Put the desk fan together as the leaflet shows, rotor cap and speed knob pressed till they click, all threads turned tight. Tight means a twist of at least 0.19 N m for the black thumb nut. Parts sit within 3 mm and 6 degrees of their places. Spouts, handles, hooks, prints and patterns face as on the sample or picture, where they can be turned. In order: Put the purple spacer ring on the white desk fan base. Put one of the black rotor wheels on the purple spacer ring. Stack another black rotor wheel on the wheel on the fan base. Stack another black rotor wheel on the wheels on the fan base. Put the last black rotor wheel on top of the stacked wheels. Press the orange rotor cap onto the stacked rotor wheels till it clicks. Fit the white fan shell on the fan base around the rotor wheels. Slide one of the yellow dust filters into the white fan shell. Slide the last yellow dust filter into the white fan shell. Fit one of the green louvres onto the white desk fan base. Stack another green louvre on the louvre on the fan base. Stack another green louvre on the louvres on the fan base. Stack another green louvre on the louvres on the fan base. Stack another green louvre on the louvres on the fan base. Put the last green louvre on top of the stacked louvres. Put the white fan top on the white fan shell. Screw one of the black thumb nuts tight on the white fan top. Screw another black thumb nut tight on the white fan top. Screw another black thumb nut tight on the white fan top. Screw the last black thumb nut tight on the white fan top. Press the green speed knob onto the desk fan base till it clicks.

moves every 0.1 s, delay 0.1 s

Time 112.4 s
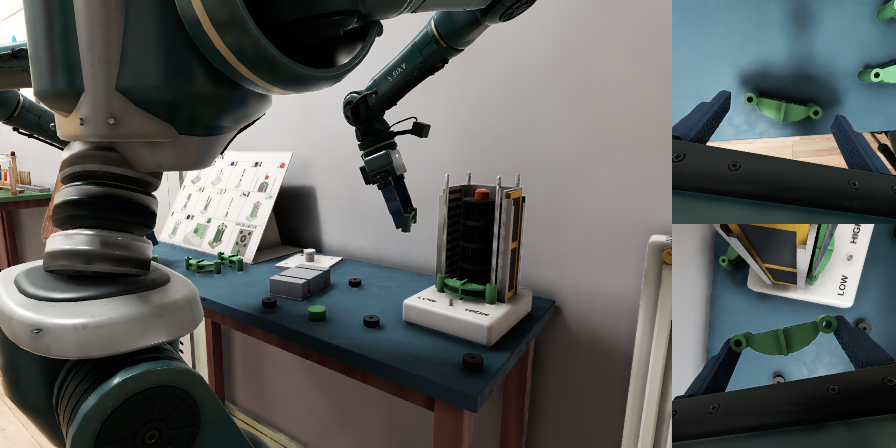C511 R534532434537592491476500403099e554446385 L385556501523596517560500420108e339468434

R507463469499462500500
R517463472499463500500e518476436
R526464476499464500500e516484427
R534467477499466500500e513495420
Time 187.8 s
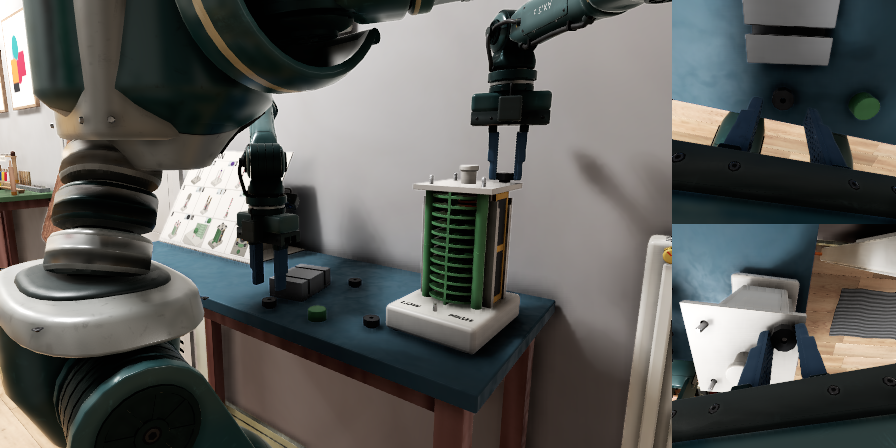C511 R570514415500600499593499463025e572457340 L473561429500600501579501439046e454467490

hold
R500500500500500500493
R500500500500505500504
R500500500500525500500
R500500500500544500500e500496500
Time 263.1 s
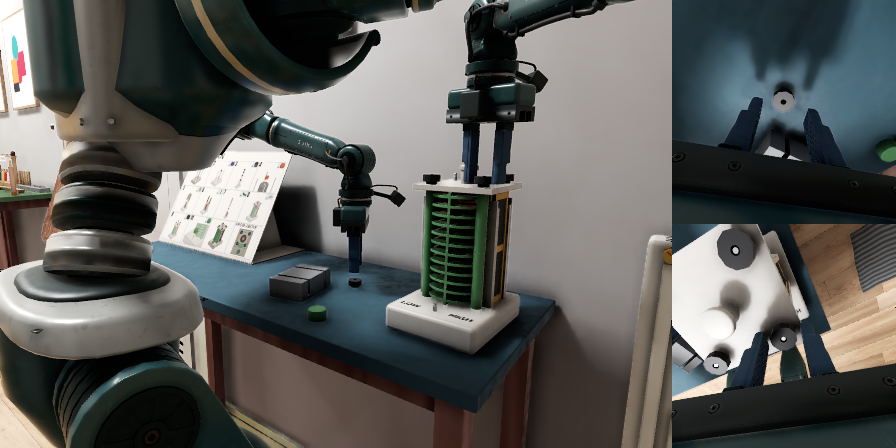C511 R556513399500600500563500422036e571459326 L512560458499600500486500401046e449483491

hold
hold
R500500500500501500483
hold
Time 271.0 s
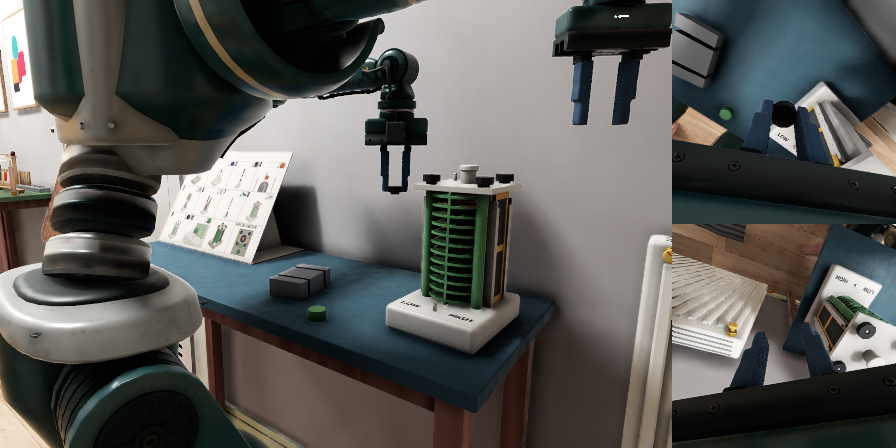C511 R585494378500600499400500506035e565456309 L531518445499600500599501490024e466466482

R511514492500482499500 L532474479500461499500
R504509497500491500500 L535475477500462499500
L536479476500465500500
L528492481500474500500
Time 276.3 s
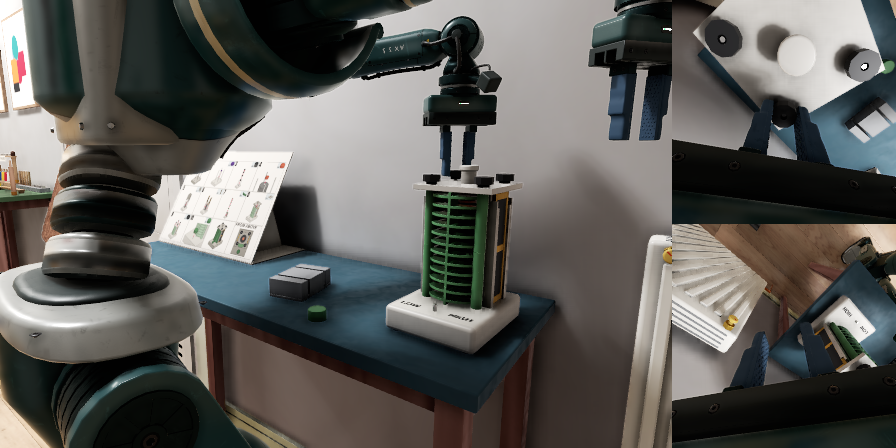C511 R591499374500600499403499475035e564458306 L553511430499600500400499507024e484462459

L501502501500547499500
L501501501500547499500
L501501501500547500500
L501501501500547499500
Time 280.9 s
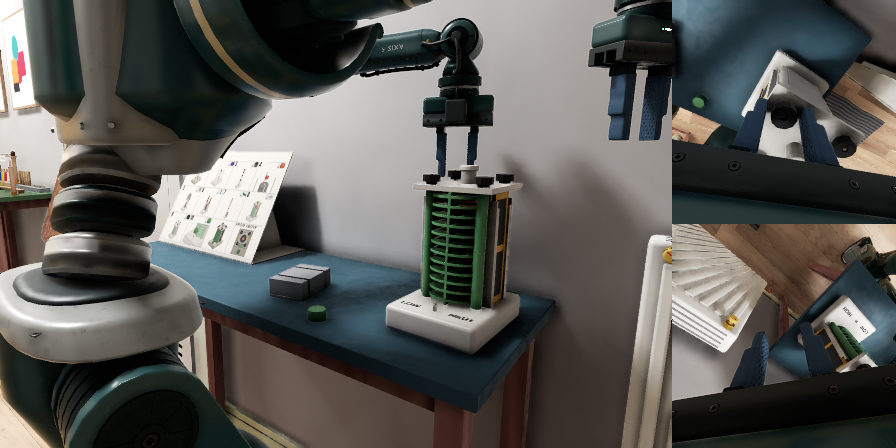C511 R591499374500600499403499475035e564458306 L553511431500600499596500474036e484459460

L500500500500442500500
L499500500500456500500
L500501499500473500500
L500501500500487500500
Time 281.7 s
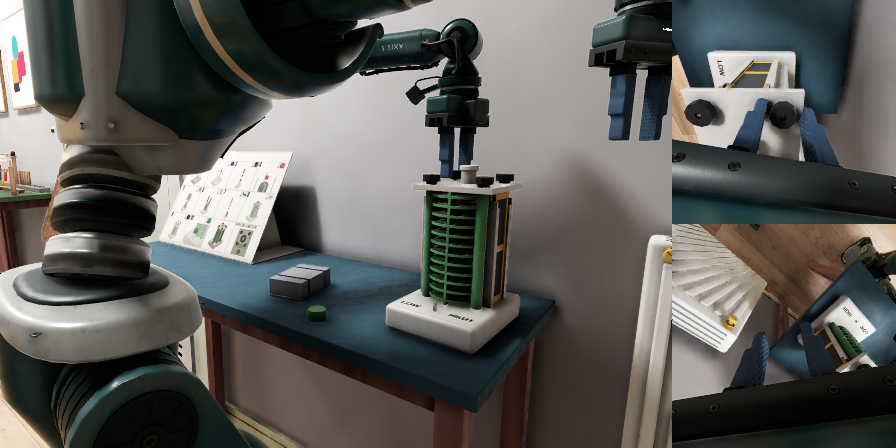C511 R591499374500600499403499475035e564458306 L553512431500600500580500559036e484458460

hold
hold
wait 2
L500500500500500500492
L500500500500510500500
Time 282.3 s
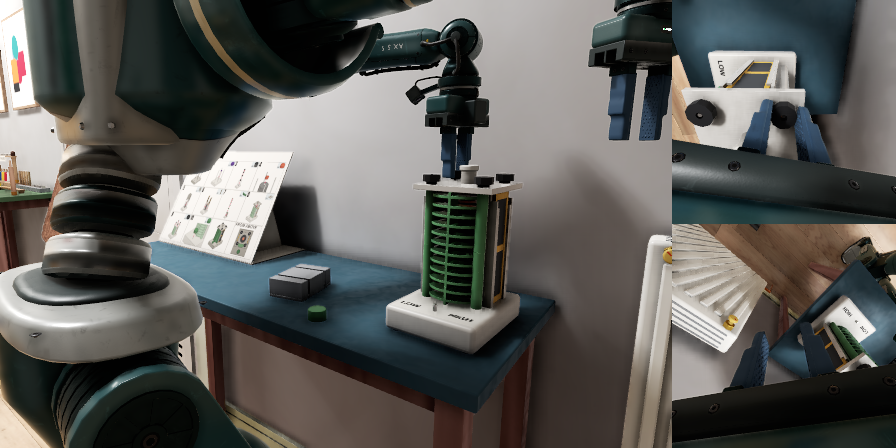C511 R591499374500600499403499475035e564458306 L553512431500600500580500559025e484458460

L500500500500531500500
L500500500500548500500
L500500500500554500500
L500499500500555500500
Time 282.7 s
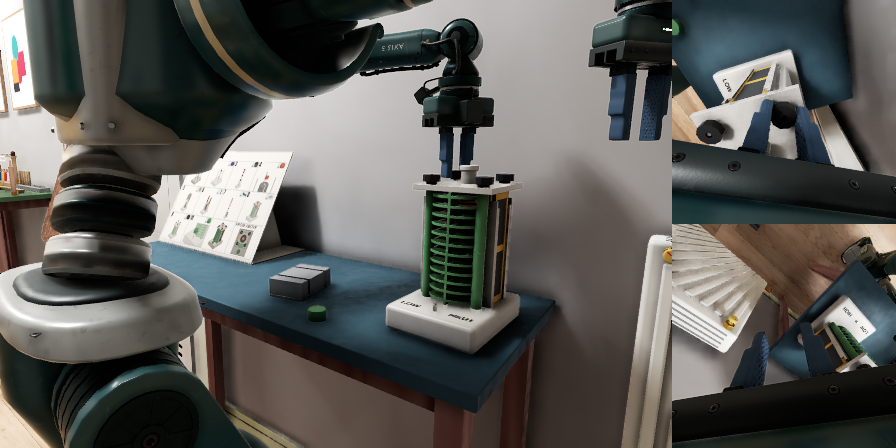C511 R591499374500600499403499475035e565458306 L553512431500600499597500524025e484459460

L500499500500554500500
R500500500 L500499500500555499500
L500499501500555499500
L500499501500555499500
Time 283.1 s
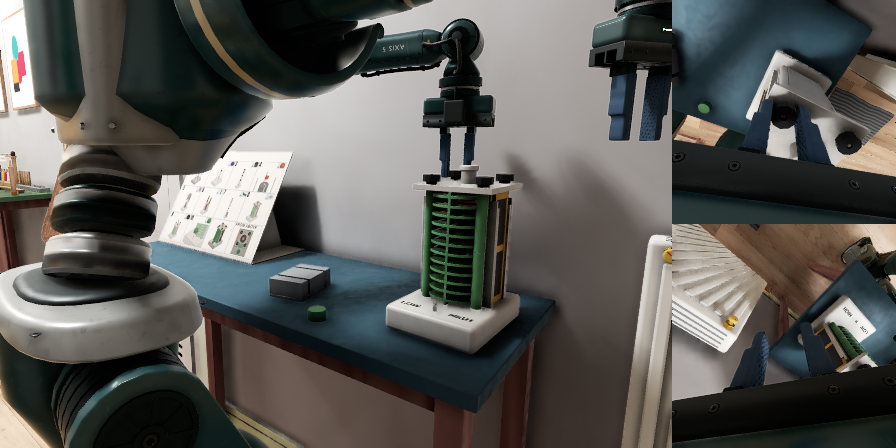C511 R591499374500600499403499475035e564458306 L553512431499600499585500447025e484459459

L500499501500555499500
L500499501500555499500
L500499501500554499500
L500499501500555499500
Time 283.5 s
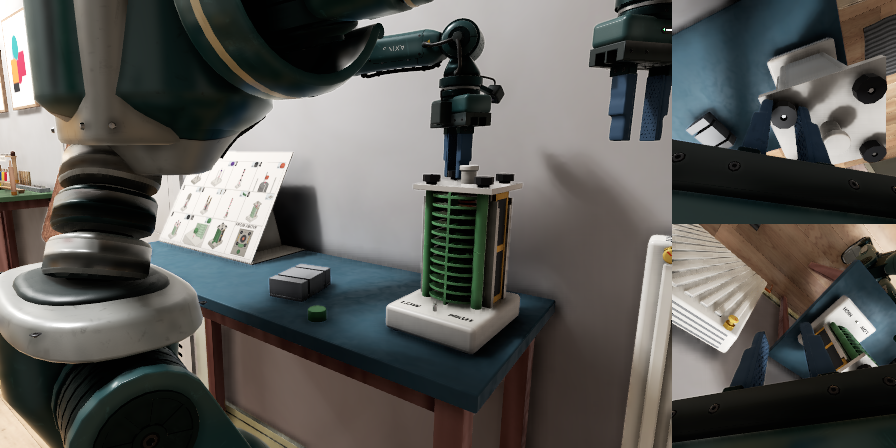C511 R591499374500600499403499475035e565458306 L553512431499600500519500402025e484460459

L500499501500555500500
L500499501500554500500
L500499501500555500500
L500499501500555500500
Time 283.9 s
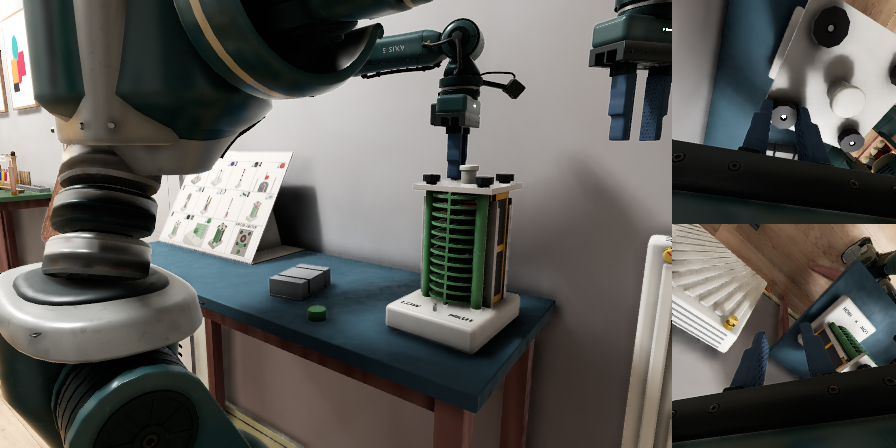C511 R591499374500600499403499475035e564458306 L553512430499600500442499418025e484460459

L500499501500555499500
L500499501500555499500
L500499501500555500500
L501499501500555500500
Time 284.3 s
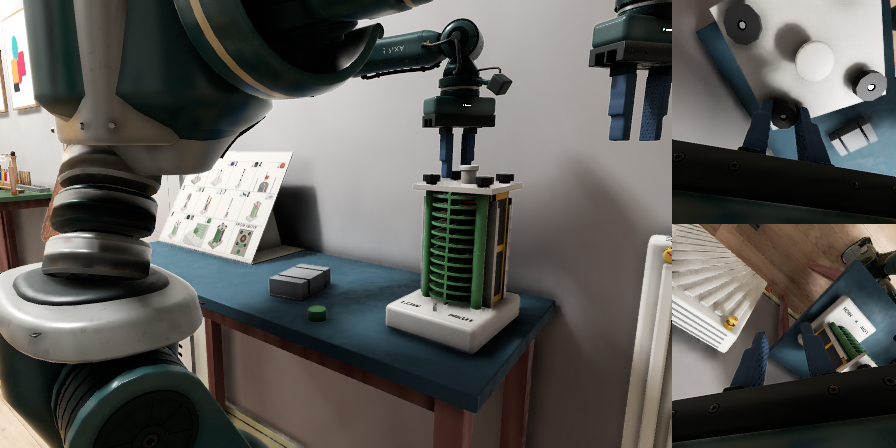C511 R591499374500600499403499475035e564458306 L553512430500600499401500485025e484461460

L501499501500555499500
L501499501500555499500
L501499501500555499500
L501499501500555499500
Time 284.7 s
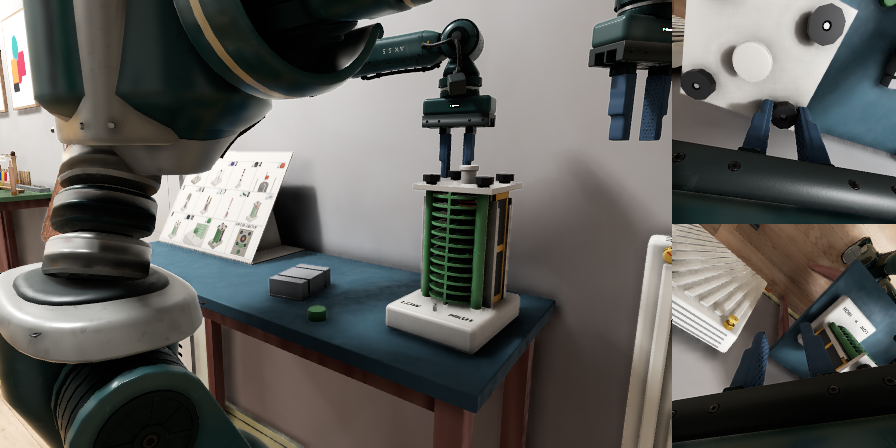C511 R591499374500600499403499475035e564458306 L553512430499600499421500561025e484461459

L501499501500555499500
L501498501500555499500
L501498501500555499500
L501498501499545499500
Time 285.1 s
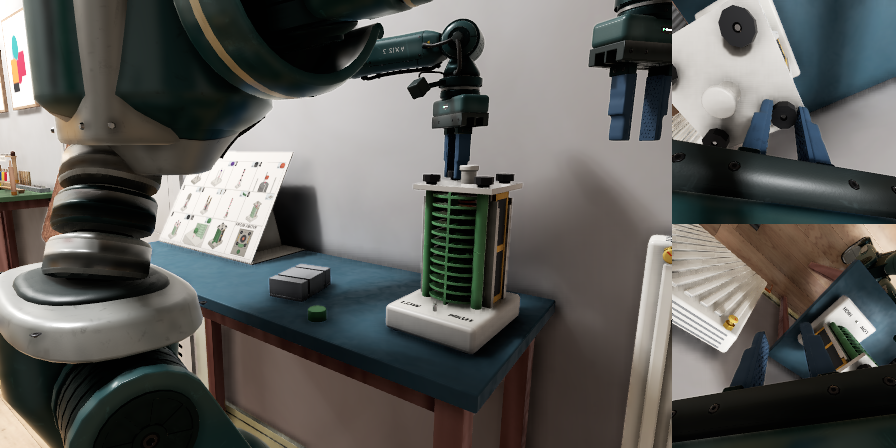C511 R591499374500600499403499475035e564458306 L553512431499600500490500599025e484461459

L501498501499524499500
hold
L500498501500501499504
hold
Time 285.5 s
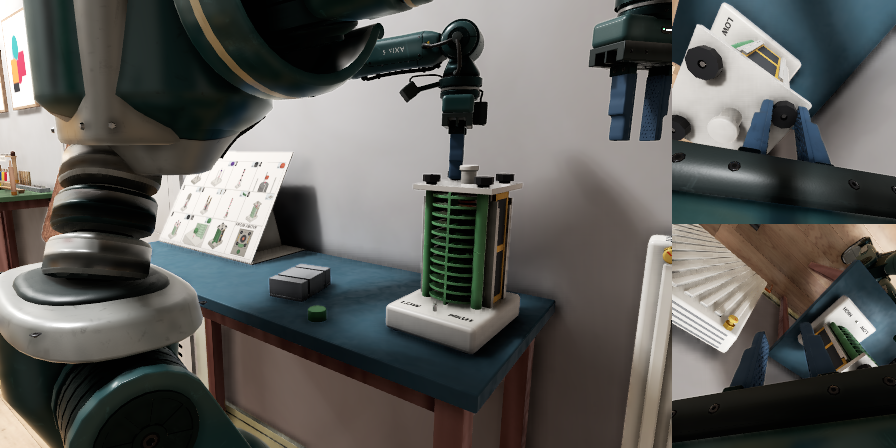C511 R591499374500600499403499475035e565458306 L553512431499600499530501595025e484462460

hold
L500498501500499500500
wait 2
L500498501500499500511
hold
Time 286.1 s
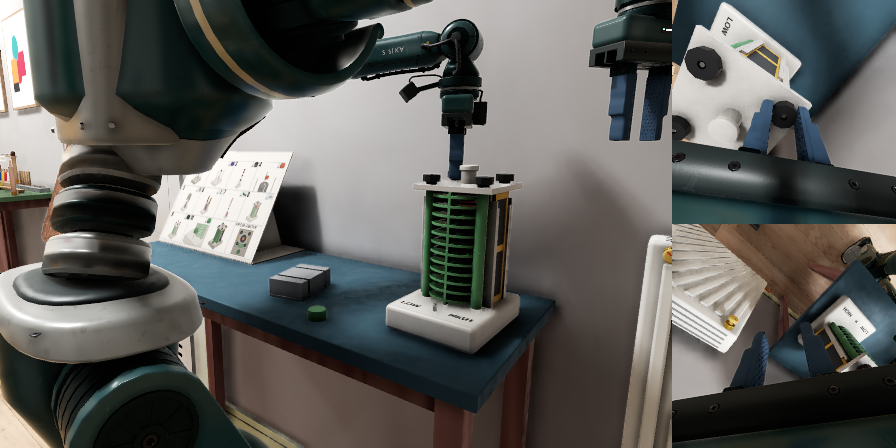C511 R591499374500600499403499475035e564458306 L553512431499600499531501595025e484462460

hold
hold
L500501499500493500500
L500501499500480500500
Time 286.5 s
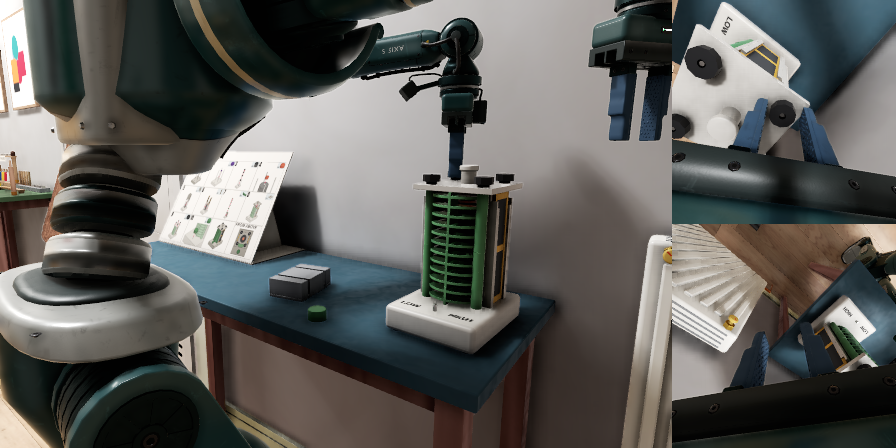C511 R591499374500600499403499475035e565458306 L553511431500600499529501596036e484461460

L500500499500465500500
L500500500500451500500
L500500500500444500500
L501500500500440501500
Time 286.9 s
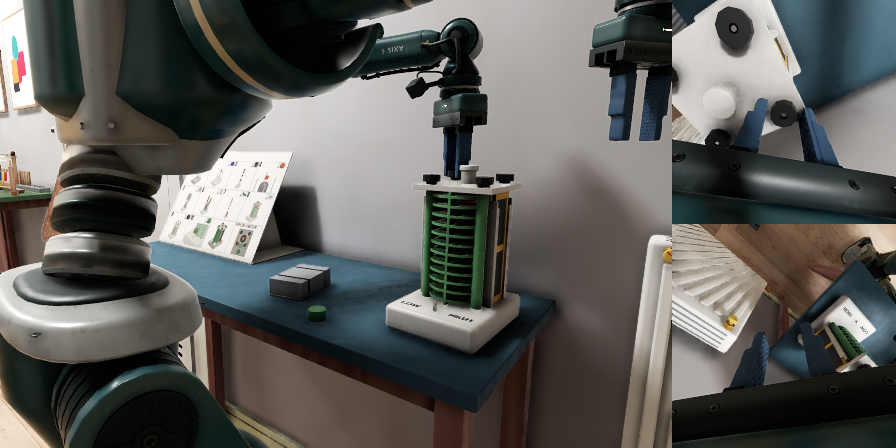C511 R591499374500600499403499475035e564458306 L553512431500600500473500596036e484461460

L501500500499440501500
L500500500500441500500
L500500501500440500500e500503501
L500500500500440500500
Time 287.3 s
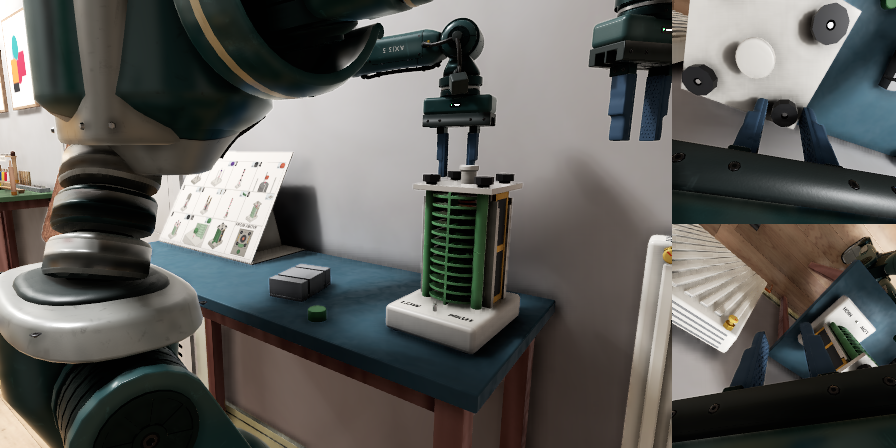C511 R591499374500600499403499475035e564458306 L553512431500600500409500541036e484461459

L500501500500440500500
L500500500500441500500
L500499500500440500500
L500499500500441501500
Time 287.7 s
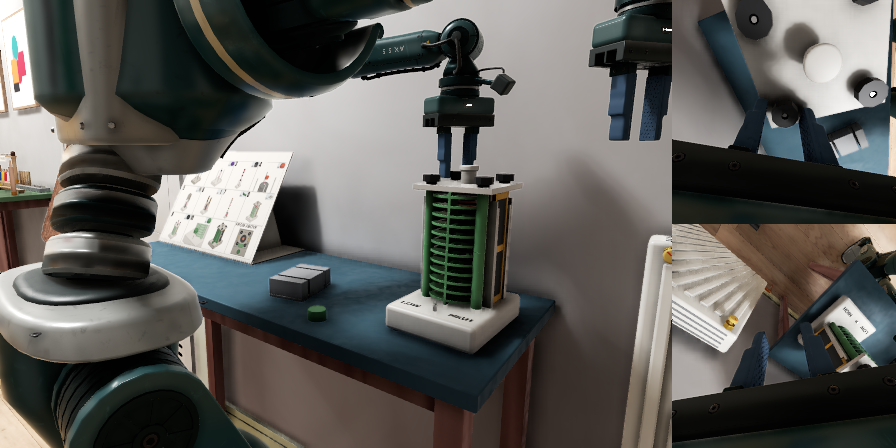C511 R591499374500600499403499475035e564458306 L553512431500600500411500455036e484461460

L500500500499441501500
L500501500500440500500
L500501501500441500500
L500500501500440500500
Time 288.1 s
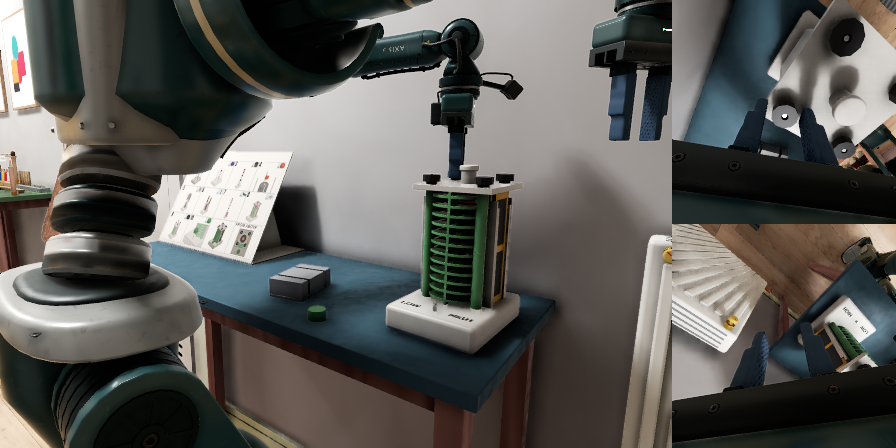C511 R591499374500600499403499475035e564458306 L553512431500600499477499403036e484461459

L500500500500441501500
L500500500500441501500
L500500500500440500500
L499499500500440500500
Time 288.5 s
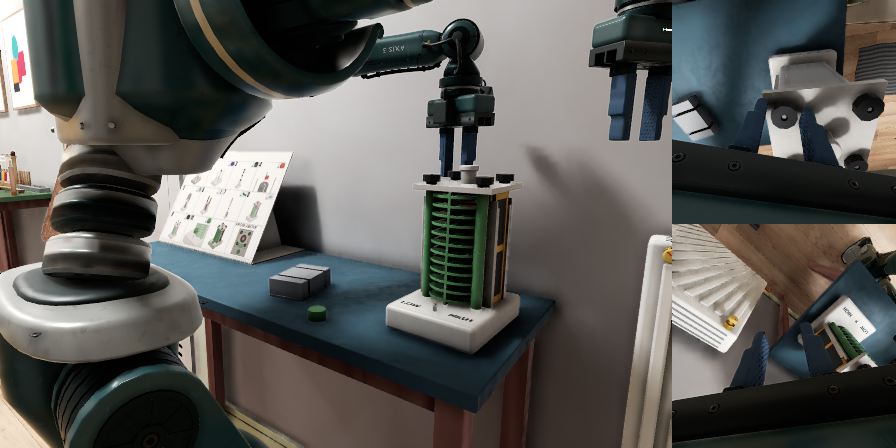C511 R591499374500600499403499475035e564458306 L553512431499600499560500420036e484460459

L499500500500441501500
L500500500500441501500
L500500500500440500500
L500500500500440500500
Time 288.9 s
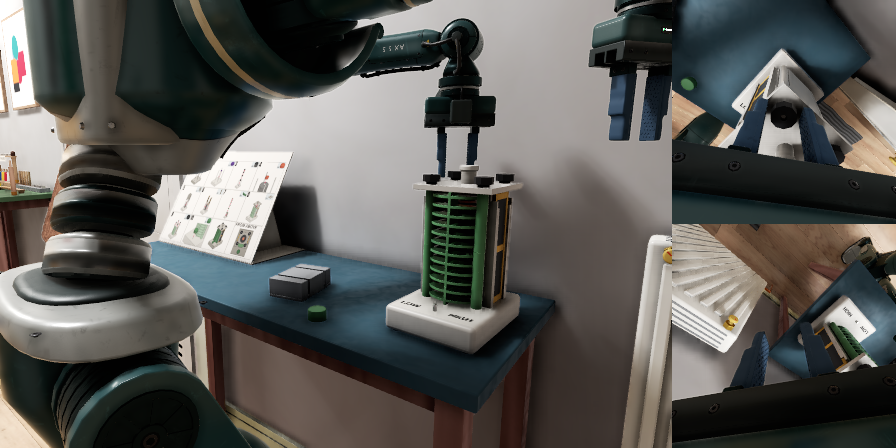C511 R591499374500600499403499475035e564458306 L553512431499600499600500495036e484460460

L500500500500448501500
L500500499500464501500
L500500499500480500500
L500500500500492500500
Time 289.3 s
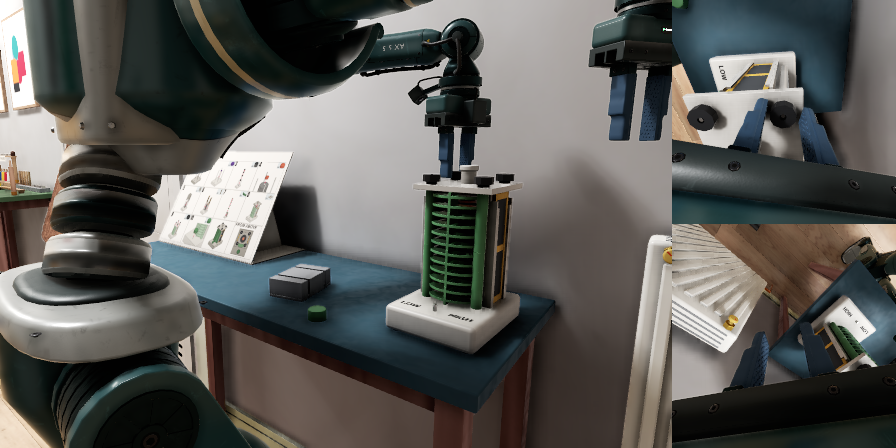C511 R591499374500600499403499475035e564458306 L553512431499600499583501556036e484459459

hold
hold
L500500500500500500483
hold
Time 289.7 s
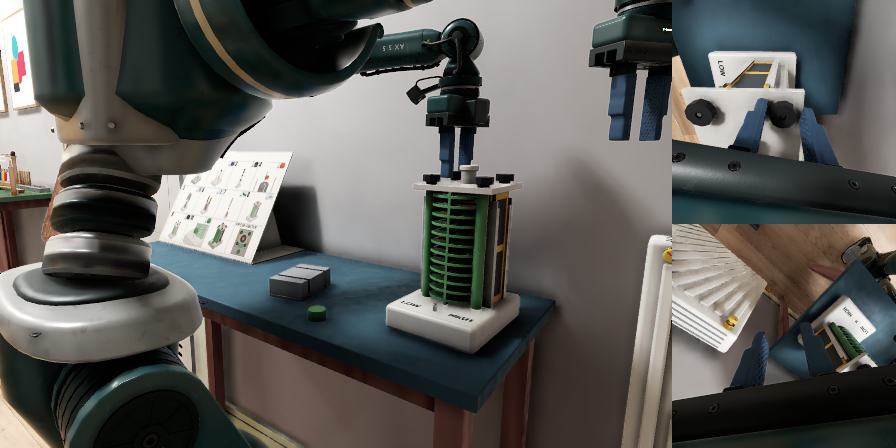C511 R591499374500600499403499475035e564458306 L553512431499600499580501559036e484459459

hold
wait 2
L500500500500500499492
L500500500500503499500
L500500500500521500500
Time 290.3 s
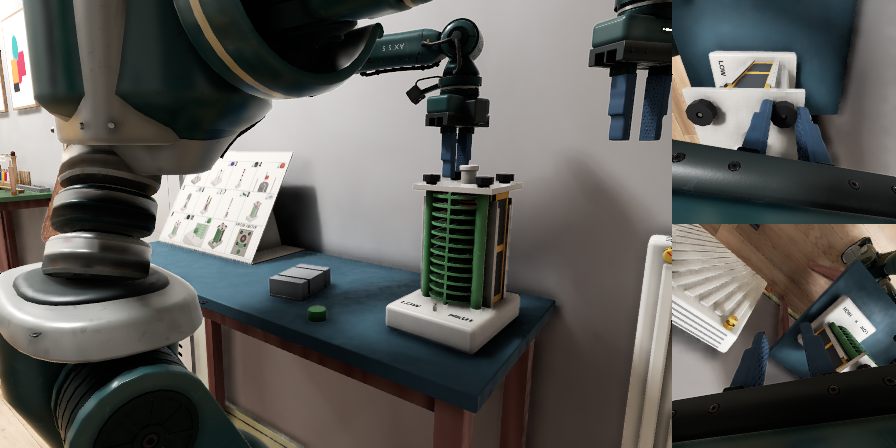C511 R591499374500600499403499475035e564458306 L553512431499600499580501560026e484459460

L500500500500541500500
L500500500500552499500
L500500500500555499500
L500500500500555499500
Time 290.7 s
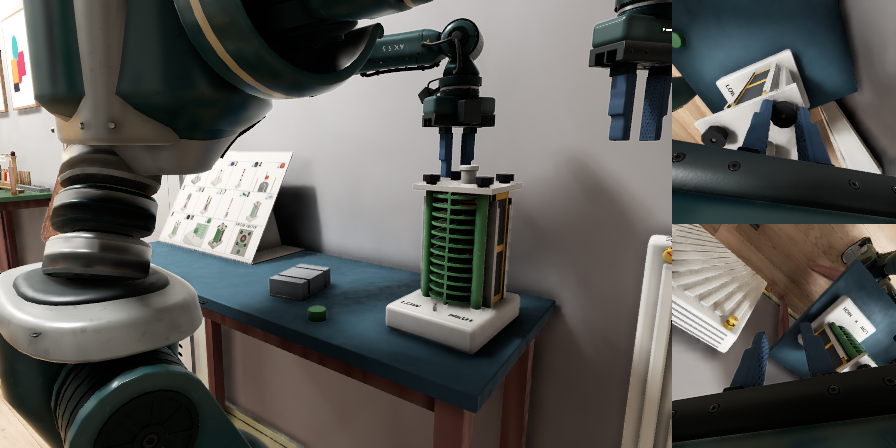C511 R591499374500600499403499475035e564458306 L553512431499600499599501514026e484459460

L500500500500554499500
L500500500500555499500
L500500501500555499500
L500499501500555499500
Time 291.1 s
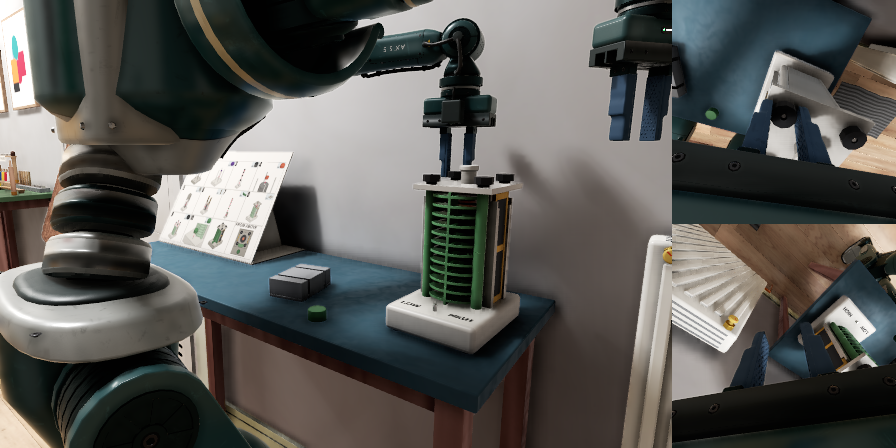C511 R591499374500600499403499475035e565458306 L553512431499600499578501438026e484460459

L500499501500555499500
L500499501499555499500
L500499501499554499500
L500499501499555499500
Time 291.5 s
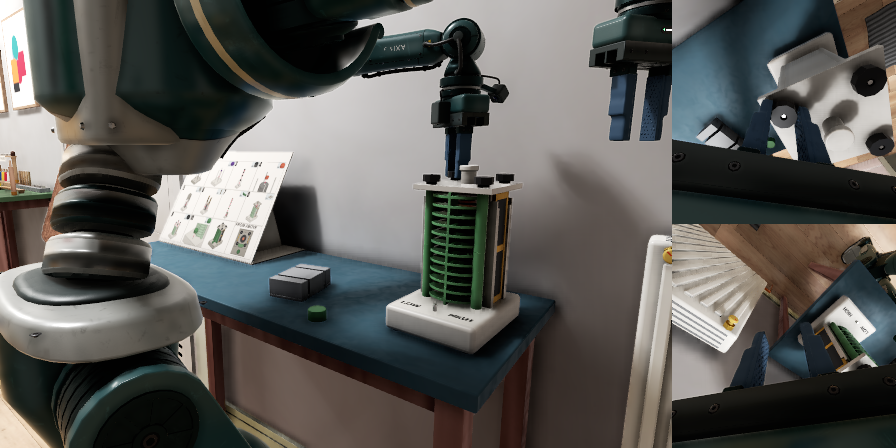C511 R591499374500600499403499475035e565458306 L553512431499600500509500400026e485460459

L500499501499555499500
L500499501499555499500
L500499501499554499500
L500499501500555500500
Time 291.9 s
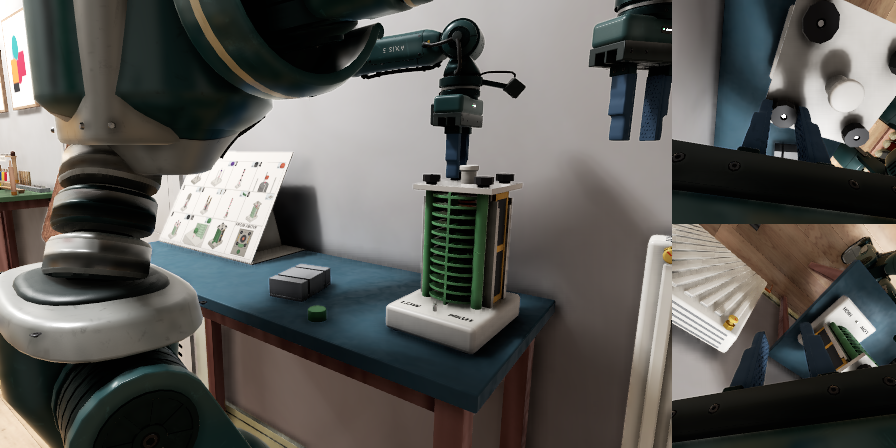C511 R591499374500600499403499475035e564458306 L553512430500600500434500424026e484461459

L500499501500555500500
L500499501500555500500
L500499501500555500500
L501499501500555499500
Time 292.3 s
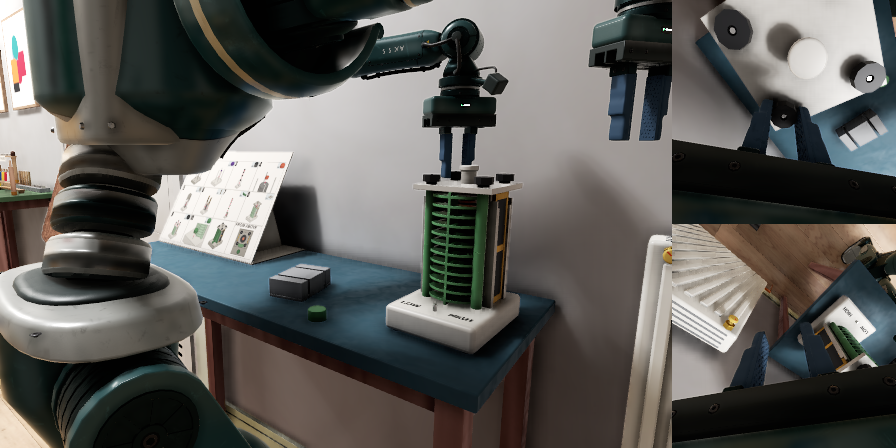C511 R591499374500600499403499475035e564458306 L553512430499600500400499495025e484461459

L501499501500555499500
L501499501500555499500
L501499501500555499500
L501499501500554499500
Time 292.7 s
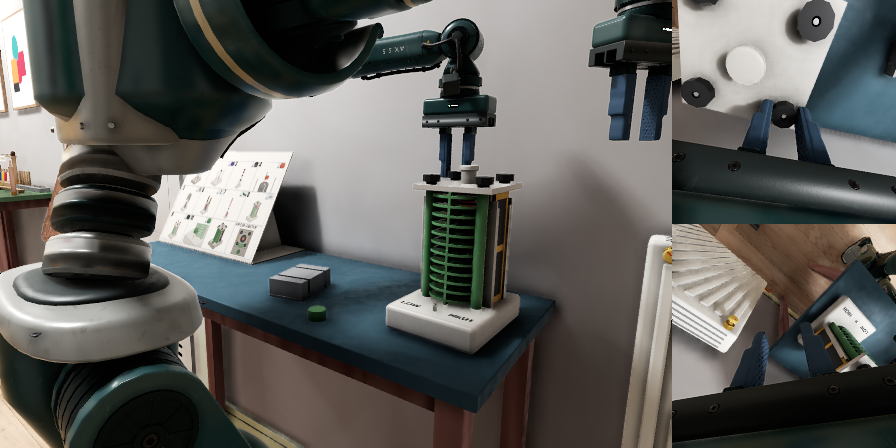C511 R591499374500600499403499475035e564458306 L553512430499600500428500569025e484461459

L501499501500555499500
L501499501499555499500
L501499501499552499500
L501499501499535499500
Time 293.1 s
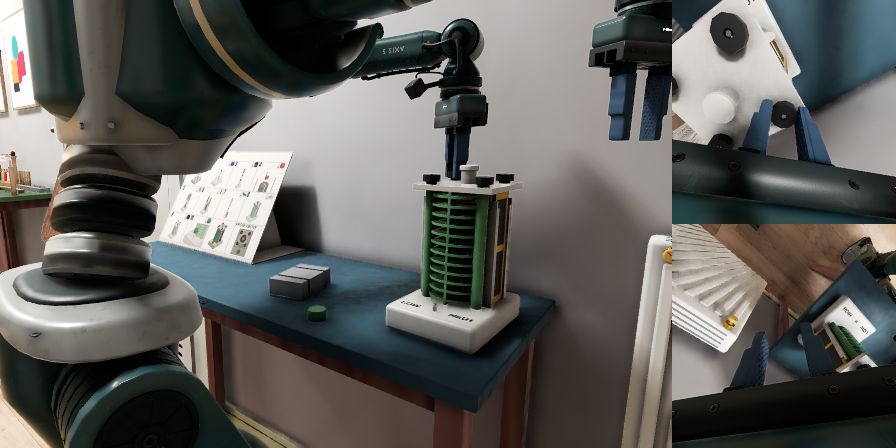C511 R591499374500600499403499475035e564458306 L553512431499600500499500600025e484461459

hold
hold
hold
L501499500499500499511
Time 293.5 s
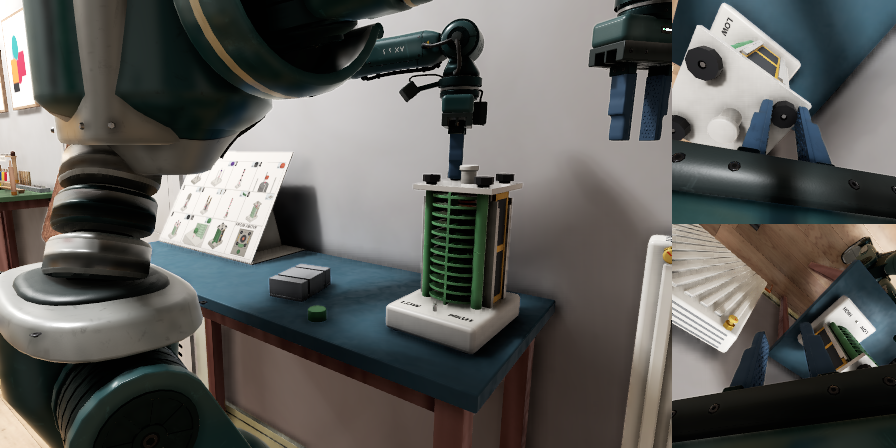C511 R591499374500600499403499475035e564458306 L553512431499600500530500595025e484462459

hold
hold
hold
L500500500500493500500
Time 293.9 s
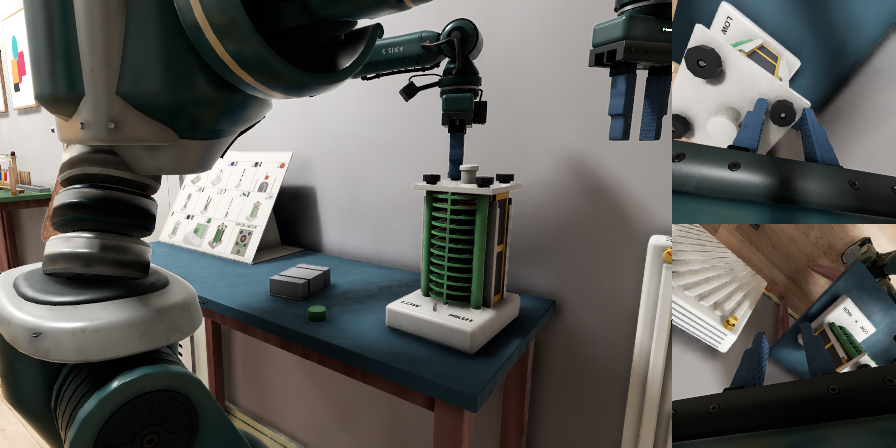C511 R591499374500600499403499475035e564458306 L553512431500600499530501595036e484462460

L500500500500480500500
L500500500500466500500
L500500500500453501500
L500500500500445501500
